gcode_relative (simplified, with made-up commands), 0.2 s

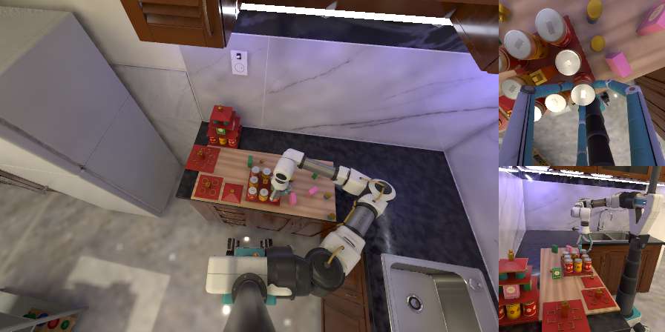R 396 -144 124, -1 0 -100, -88 -47 1, 46, tips 0 -26 198, 26 15 199, -27 16 199. Base. Camera 41 -7 1136, 46 2 -89, 2 -100 0

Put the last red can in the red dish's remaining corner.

G91 G1 X-0.6 Y-0.5 Z-5.6 A0.0 B0.0 C0.0 S30.9
